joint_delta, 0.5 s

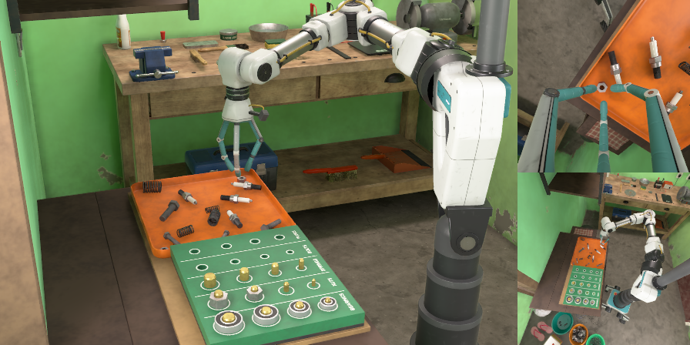R joints 111 70 -118 117 90 -78 18, 502 -381 54, 0 0 -100, 89 46 0, 32, tips 0 -22 199, 19 11 200, -19 11 200. Torso joints 358. Base. Camera 401 1334 825, 3 -91 -41, -100 -3 -1

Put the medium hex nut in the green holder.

R509503488505500503421501t500500500i500500500m500500500 B500500500
